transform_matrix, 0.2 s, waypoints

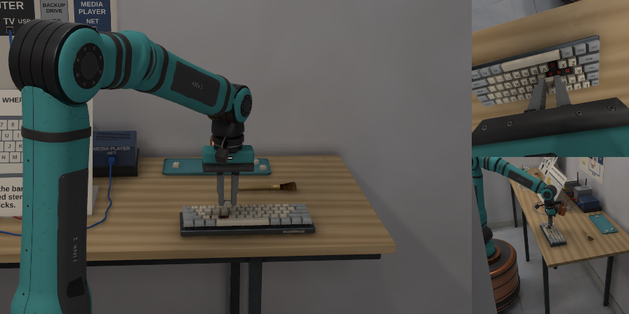R 619 134 826, 0 0 -100, -74 67 0, 17. Base. Camera -563 -982 1486, 69 64 -33, 68 -73 1
matrix: -0.671 -0.741 0.003 0.619 -0.741 0.671 0.003 0.134 -0.004 0.000 -1.000 0.826; gripper: 0.017
base: 0.000 0.000 0.000

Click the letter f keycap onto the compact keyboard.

matrix: -0.671 -0.742 0.003 0.619 -0.742 0.671 0.004 0.134 -0.005 0.001 -1.000 0.820; gripper: 0.011
